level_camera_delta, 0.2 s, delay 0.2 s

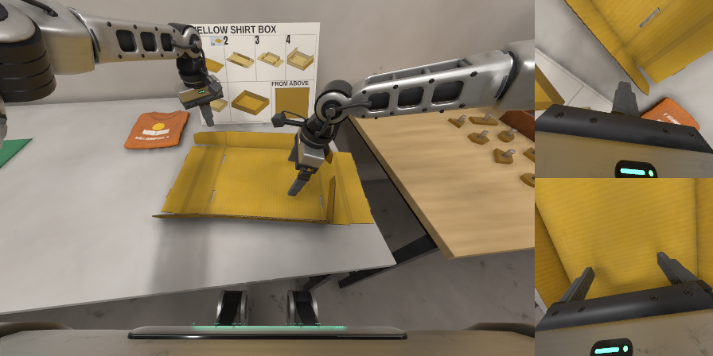R 68 368 308, -25 97 1, 8 1 100, 110. L -182 329 488, 2 100 3, -83 3 -55, 0. Base. Head 0 52. Camera 401, 0 78 62, 100 0 0

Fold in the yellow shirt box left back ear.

R497508500501500501500 L494505511502506503500 B500500500 E500500
